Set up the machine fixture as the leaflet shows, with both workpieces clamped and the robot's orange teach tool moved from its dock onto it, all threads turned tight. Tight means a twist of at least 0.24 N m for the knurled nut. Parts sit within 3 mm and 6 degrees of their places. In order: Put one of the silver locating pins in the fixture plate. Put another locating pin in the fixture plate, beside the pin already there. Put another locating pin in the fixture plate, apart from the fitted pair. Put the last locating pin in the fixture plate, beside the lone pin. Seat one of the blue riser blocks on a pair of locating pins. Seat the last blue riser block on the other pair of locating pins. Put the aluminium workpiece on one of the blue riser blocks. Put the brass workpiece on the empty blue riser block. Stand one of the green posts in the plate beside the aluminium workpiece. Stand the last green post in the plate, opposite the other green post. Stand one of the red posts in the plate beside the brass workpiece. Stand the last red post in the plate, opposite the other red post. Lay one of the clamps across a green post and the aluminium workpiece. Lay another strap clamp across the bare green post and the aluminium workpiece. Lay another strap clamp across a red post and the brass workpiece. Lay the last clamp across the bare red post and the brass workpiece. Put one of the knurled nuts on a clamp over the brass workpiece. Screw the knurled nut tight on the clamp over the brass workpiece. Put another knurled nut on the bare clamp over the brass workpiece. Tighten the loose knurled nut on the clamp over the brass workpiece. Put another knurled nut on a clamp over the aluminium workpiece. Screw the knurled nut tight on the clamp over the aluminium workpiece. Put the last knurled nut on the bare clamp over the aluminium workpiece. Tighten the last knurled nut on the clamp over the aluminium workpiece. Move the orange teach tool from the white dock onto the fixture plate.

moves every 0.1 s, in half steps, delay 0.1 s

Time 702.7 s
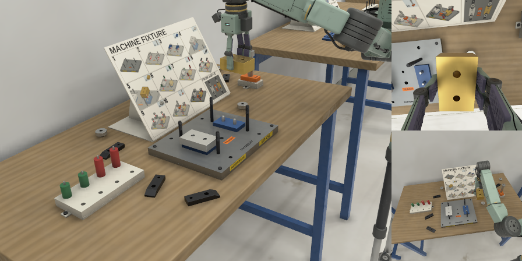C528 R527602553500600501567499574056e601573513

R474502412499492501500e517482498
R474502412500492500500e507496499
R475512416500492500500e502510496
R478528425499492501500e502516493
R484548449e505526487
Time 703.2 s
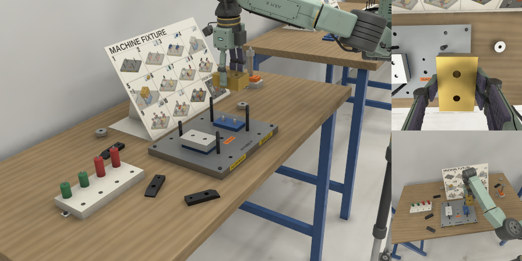C528 R520608529500600501561499579056e604574511

R492566472e505534485
R497566491500500500500e506532486
R501552499e502526490
R501530501e504518493
R501516501e500508497
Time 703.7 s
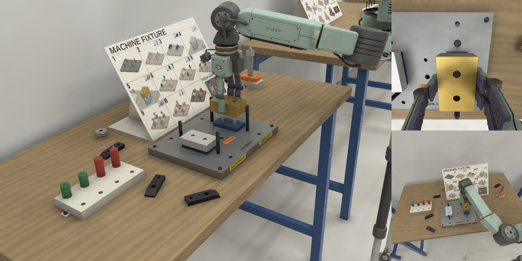C528 R519624525500600500560500580056e605581508

hold
hold
hold
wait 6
R503490500
R504494499
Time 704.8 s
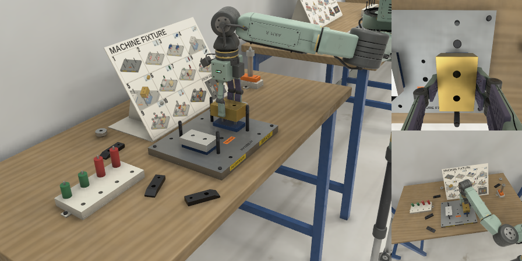C528 R519626525500600500560500580056e606583507

R504498499
R503500500
R500500500
R500500500
R501500499
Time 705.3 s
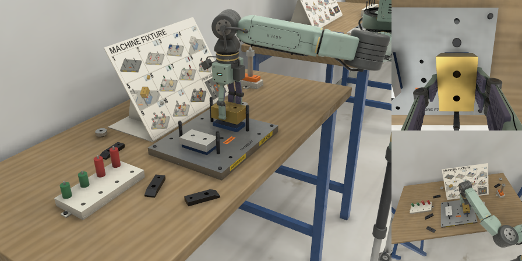C528 R519629525500600500560500580056e606584507

R503500500
R503500500
R503500500
R501500499
R501500499
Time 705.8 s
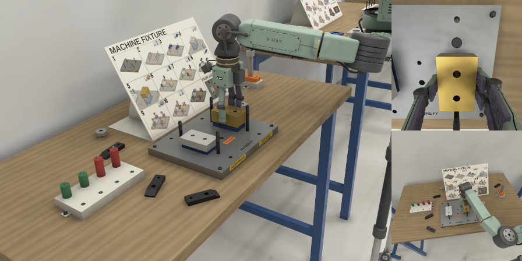C528 R519631525500600500560500580056e606585506

R501498501
R501494501
hold
hold
R500490500
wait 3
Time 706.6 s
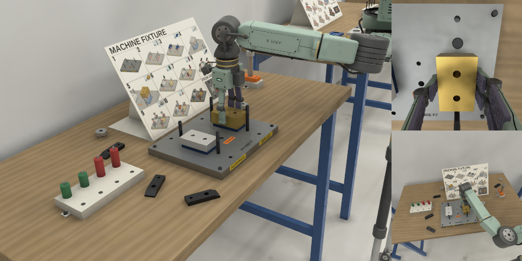C528 R519632525500600500560500580056e606586506

R503498500500500500515
hold
hold
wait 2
R500502500
hold
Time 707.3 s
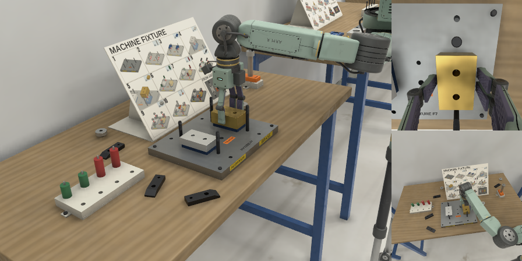C528 R519632525500600500560500580070e606585506

hold
R500498500
R500492500
R501478501
R500460503
R500442511500502500467
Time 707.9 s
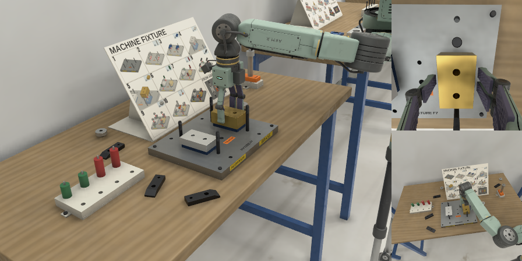C528 R519630525500600500560500580071e606585506

R504430530500508500500
R506430555500514500500
R507446579500520500500
R508464595500524500500
R511480595500524500500
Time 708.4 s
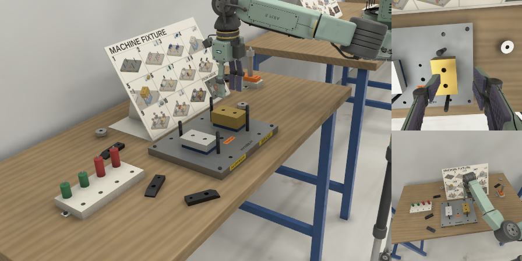C528 R520614536500600500567500574052e604577510

R508486584500522500500
R507490571500518500500
R504494554501512499500
R503496535501508499500
R501498518
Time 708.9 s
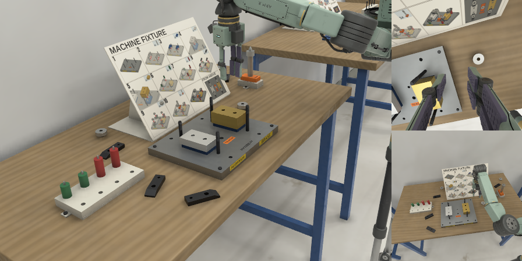C528 R522610557500600500580500560038e598574515

R501498507500502500500
R500500503
hold
hold
hold
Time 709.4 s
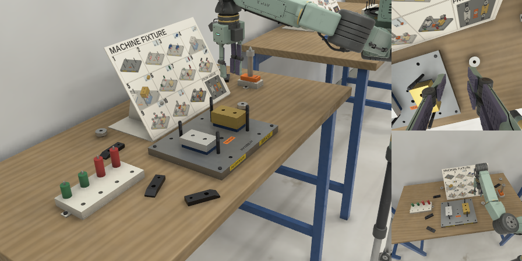C528 R522610558500600500581500559038e598574515

hold
R499500499
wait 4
B500502501
B500506502
B500510503
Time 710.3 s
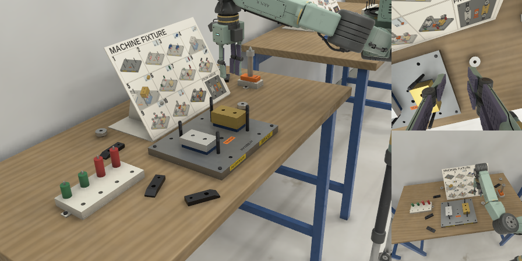C528 R522610558500600500580500559038e598574515

R499502499 B499513504
B499516504
B499519505
B499522507
B499525508
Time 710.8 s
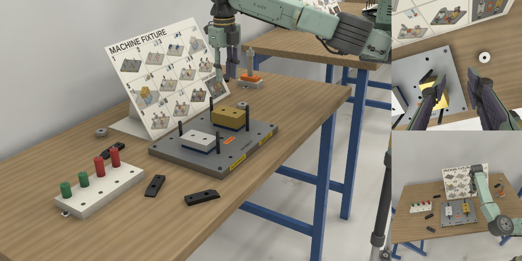C528 R518610550500600500580500560038e594574508

B499528508
B499531509
B498534510
B498536511
B498537511
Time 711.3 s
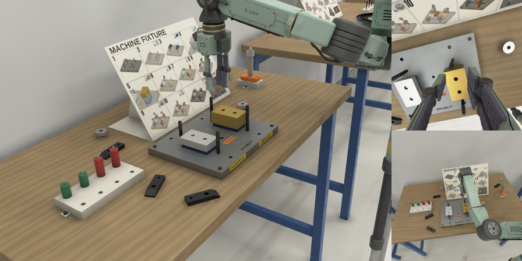C528 R510610532500600500578500563038e587574492

B498539512
B498541512
B498543513
B498544513
B498545514
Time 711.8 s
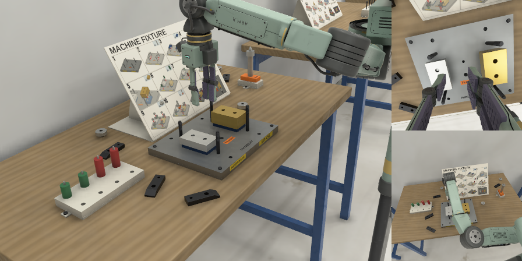C528 R499610506500600500575500566038e578574470

B498547514
B498547514
B498547514
B497548515
B497547514
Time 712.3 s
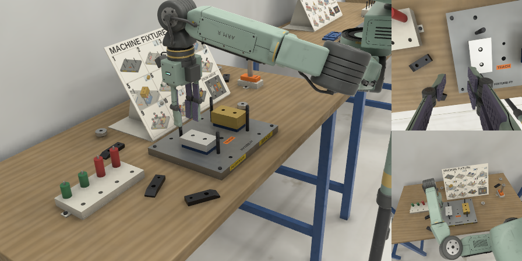C528 R488610476500600500571500570038e569574444

B498547514
B498546514
B498545514
B498545513
B498543513
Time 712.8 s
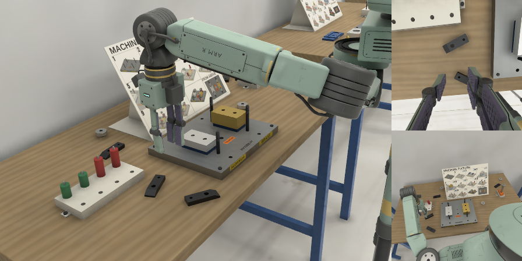C528 R479610446500600500568500574038e562574418

B498540512
B498539512
B498537511
B498534510
B499532510
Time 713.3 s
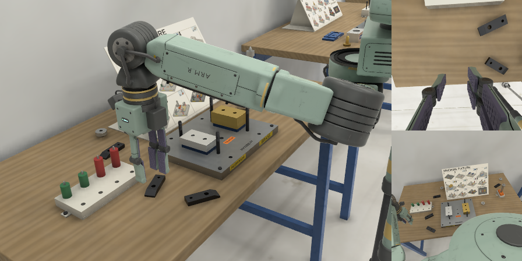C528 R472610418500600500564500576038e556574394

B499530509
B499527508
B499524507
B499521507
B499518506
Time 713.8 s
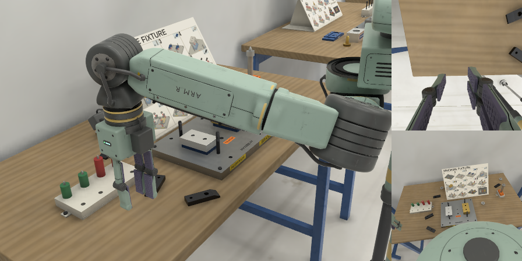C528 R468610399500600500562500578038e553574378

B499515504
B500511503
B500508502
B500505502
hold
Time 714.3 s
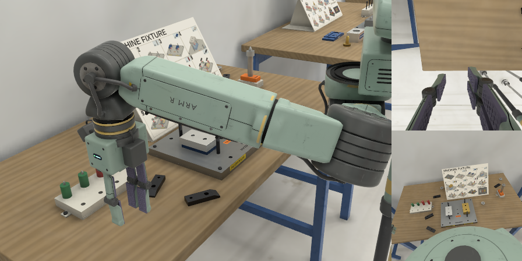C528 R467610390500600500561500579038e551574370

hold
hold
hold
hold
R496500507
R485502517
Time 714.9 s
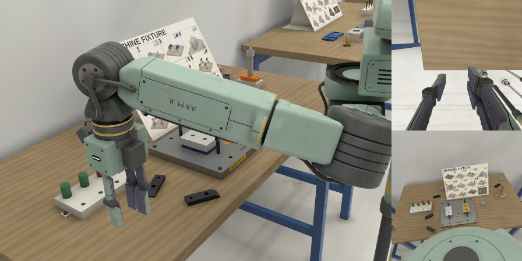C528 R467610389500600500561500579038e551574369

R472502532
R461504546
R449504565
R437506576
R430506583
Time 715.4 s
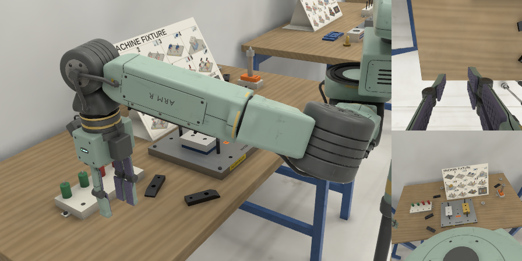C528 R457611401500600500561500579038e538573376

R429508588
R427508589
R429506588
R429506588
R429508588500498503500
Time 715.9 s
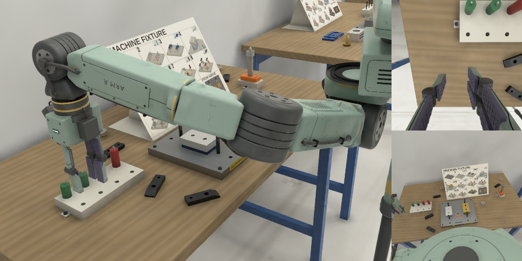C528 R440613421501600500561500580038e521573388

R432508585
R439508575
R451512561
R462518544
R475516526
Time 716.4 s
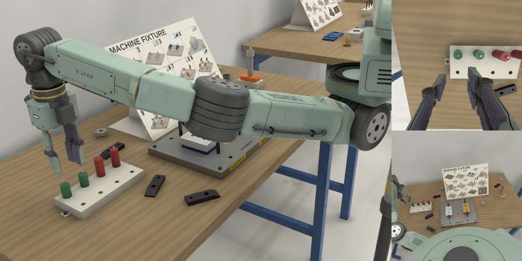C528 R423616443500600500560500580038e504575411

R484512515
R493506507
hold
hold
R500500500
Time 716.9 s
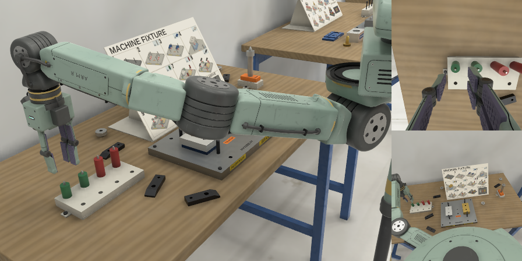C528 R421618446500600500560500580038e503576413

R500502500
R497510500
R497522500
R494542500501500499500
R493556498
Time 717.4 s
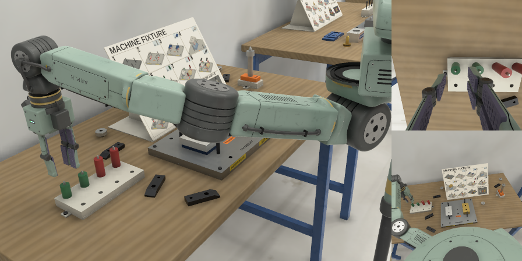C528 R420621446500600500560500580038e502577413

R496562498
R499554499500500500478
R500538500
R500524500
R500512500
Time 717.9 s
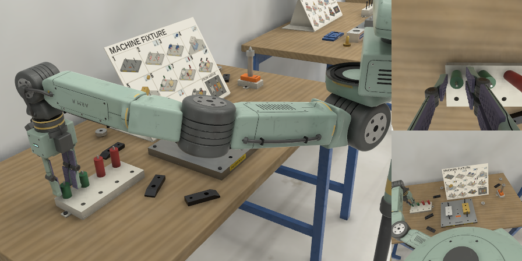C528 R419634446500600500560500580028e502584411

hold
hold
R500494500
R501484501
R503466500
R507452502
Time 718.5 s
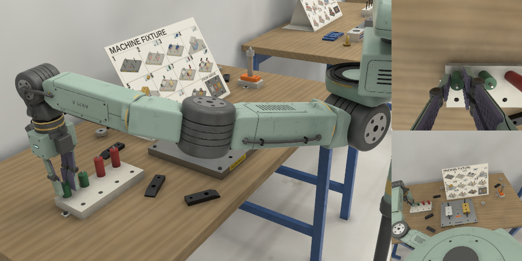C528 R419633445500600500560500580021e502584410

R521438508
R538432514
R565440521
R588452532
R601472536
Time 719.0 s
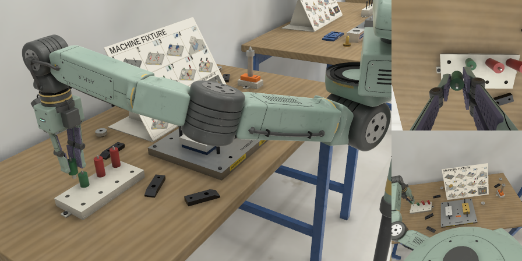C528 R427619448500600500560500580021e506576407

R607484539
R609492539500500497500
R608492538
R608492538
R609492539
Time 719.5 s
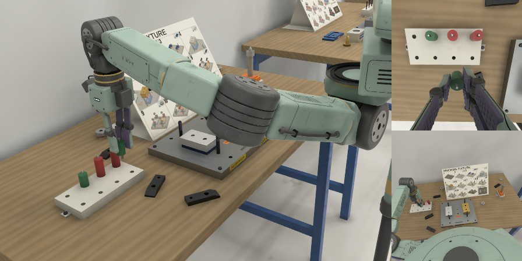C528 R457614459499600499560501580021e519569393

R609492539
R607492539
R607492539
R607494539e509504489
R607492539e496518493
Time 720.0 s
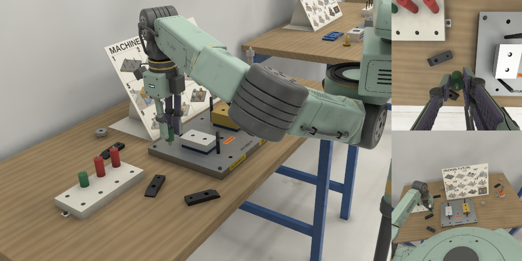C528 R483612468499600499560501580021e525565389

R609494539e496508498
R604504536
R597520535
R574544529e477524505
R549564519e465548503
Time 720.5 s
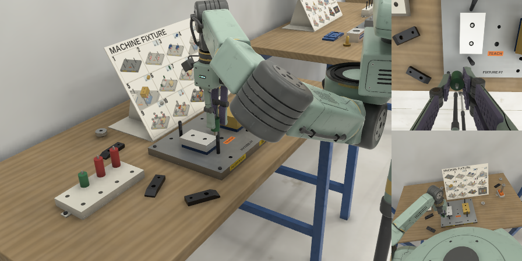C528 R510613477499600499560501580021e526564389

R527570511
R513558505
R504540502
R500524500
R500510500
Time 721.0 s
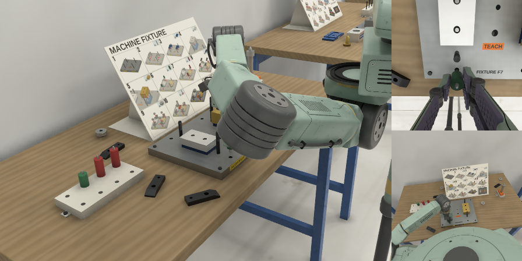C528 R517628480500600500560500580021e520572390

R500504500
hold
hold
hold
R499500501
R497502503
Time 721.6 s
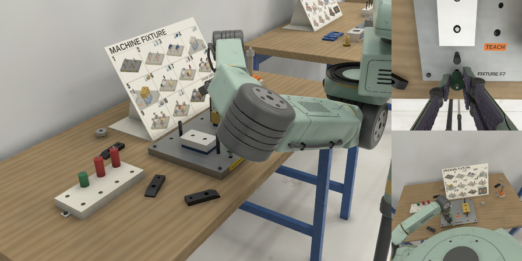C528 R517630480500600500560500580021e520573389

R497506503
R499508501
R500508500
R501508499
R500510500
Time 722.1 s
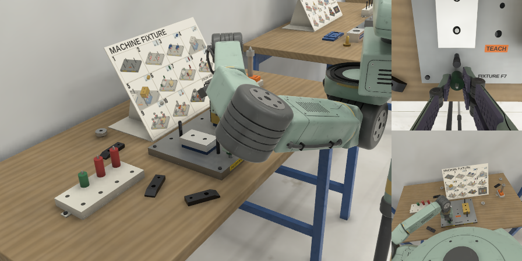C528 R516631480500600500560500580021e520574390

R500510500
R500508500
R500508500
R500510500
R500508500
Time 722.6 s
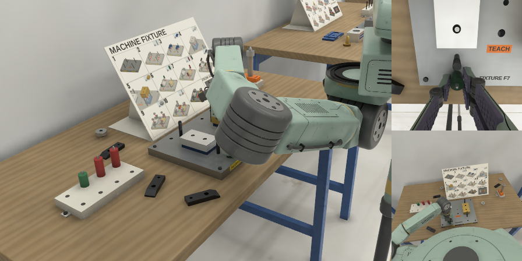C528 R516634480500600500560500580021e519574390

R500504500
R500500500
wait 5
R500500500500500500515
hold
hold
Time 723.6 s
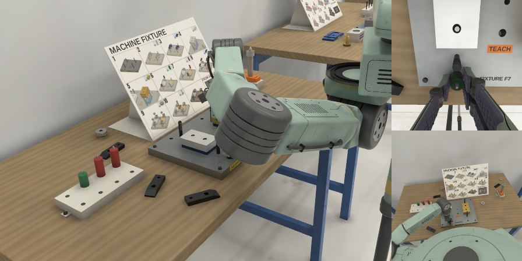C528 R516634480500600500560500580022e519575390

hold
hold
hold
R500496500
R500488500
R500476500
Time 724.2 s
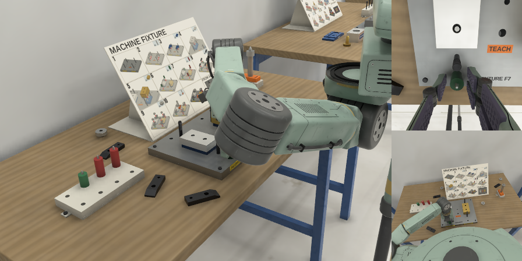C528 R516634480500600500560500580036e519575390

R500458500
R497442500
R493430498
R482430495500500500503
R462448489
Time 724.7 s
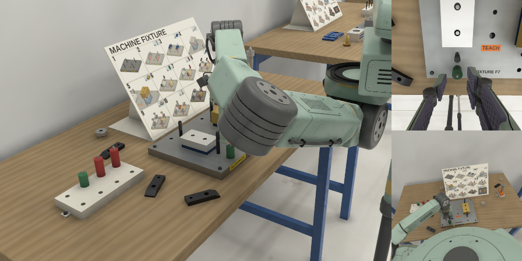C528 R516622480500600500560500580036e521570390

R437470483
R414490477
R402502472
R396506472
R393506472
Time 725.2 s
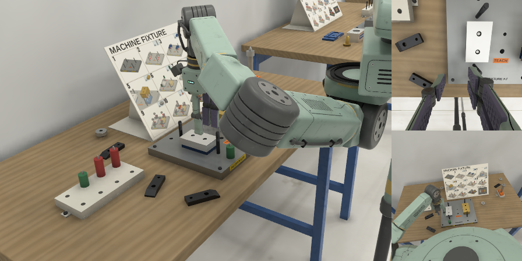C528 R498615475501600500560499580039e521571389

R392504471
R393506469
R392506471
R392506471
R393506472
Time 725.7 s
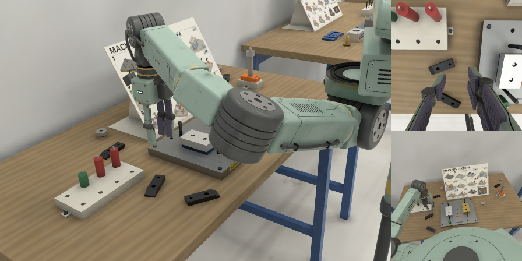C528 R471616467501600500560499580039e516576393

R393506472
R392506471
R395506471
R403508474
R417512480
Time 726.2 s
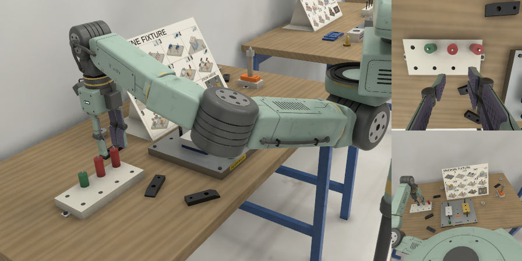C528 R443617460501600500560499580039e508578402

R434518483
R454520489
R470520492
R484514498
R494508500
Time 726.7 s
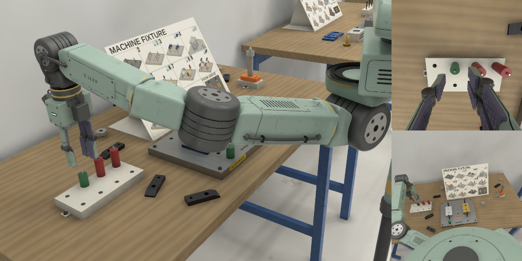C528 R428621456501600500560499580039e503580410

hold
hold
hold
R500506500
R500516500
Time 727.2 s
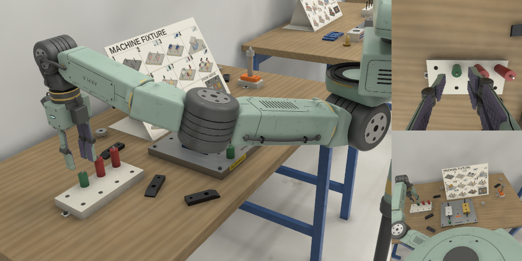C528 R427622456500600500560500580039e503581410

R500532500
R499542501
R500544500
R500540500500500500477
R499528499
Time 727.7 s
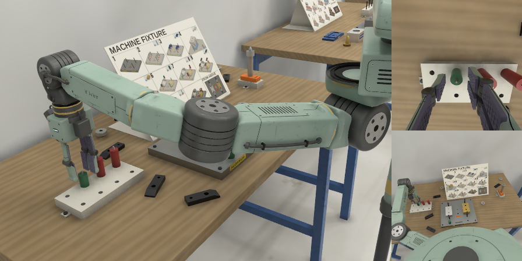C528 R427632456500600500560500580038e502586408

R500518500
R500510500
hold
hold
R500494500
R500484500
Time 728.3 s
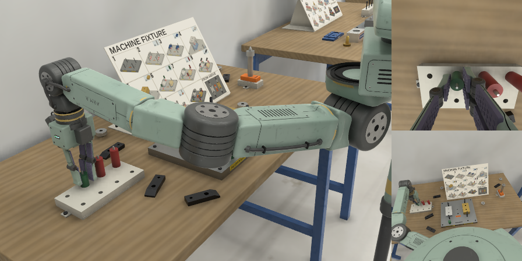C528 R427634456500600500560500580021e502587408

R501468501
R501454501
R506438506
R514428514
R532426533
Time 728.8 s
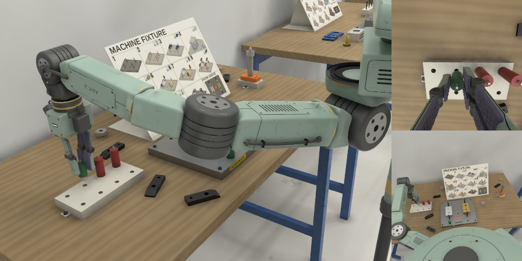C528 R427626456500600500560500580021e503582409

R547434552
R561456569e504484504
R570480579e503490503
R575498581e500496503
R575502581
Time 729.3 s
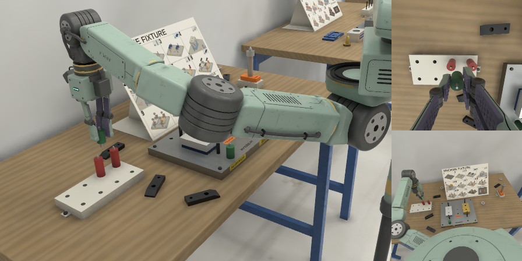C528 R440612470499600500560501580021e504576411

R576506582
R573510582
R573512582
R573512582
R572512578
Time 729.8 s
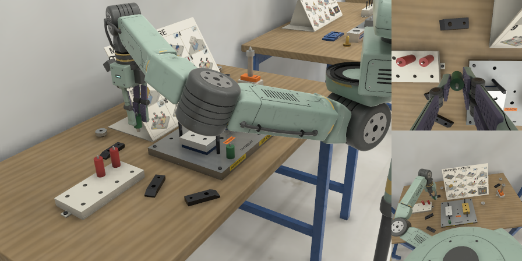C528 R460614491500600500560501580021e503574415

R568516574
R555530561
R540544545
R522552523
R510552510
